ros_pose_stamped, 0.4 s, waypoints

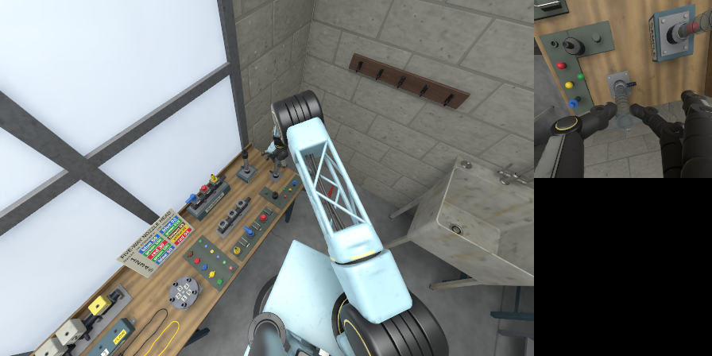R 667 500 155, 3 6 -100, 43 90 7, 20, tips 0 -22 173, 30 102 173, 0 21 177, -30 102 173. Base. Head 27 59. Camera -2 232 1171, 46 23 -86, 45 -89 0
pose: {position: {x: 0.6674, y: 0.4999, z: 0.1550}, orientation: {x: 0.219, y: 0.975, z: 0.034, w: 0.008}}
gripper: {position: 0.0196}
thumb: {thumb_x: 0.0000, thumb_y: -0.0216, thumb_z: 0.1735}
index: {index_x: 0.0303, index_y: 0.1025, index_z: 0.1733}
middle: {middle_x: 0.0000, middle_y: 0.0213, middle_z: 0.1769}
ring: {ring_x: -0.0303, ring_y: 0.1025, ring_z: 0.1733}
base: {forward: 0.0000, left: 0.0000, turn_left: 0.000}
head: {pan: 0.464, tilt: 1.031}

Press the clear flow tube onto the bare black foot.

pose: {position: {x: 0.6667, y: 0.5000, z: 0.1580}, orientation: {x: 0.217, y: 0.976, z: 0.031, w: 0.006}}
gripper: {position: 0.0050}
thumb: {thumb_x: 0.0000, thumb_y: 0.0106, thumb_z: 0.1565}
index: {index_x: 0.0303, index_y: 0.1021, index_z: 0.1735}
middle: {middle_x: 0.0000, middle_y: -0.0315, middle_z: 0.1442}
ring: {ring_x: -0.0303, ring_y: 0.1021, ring_z: 0.1735}
head: {pan: 0.462, tilt: 1.031}
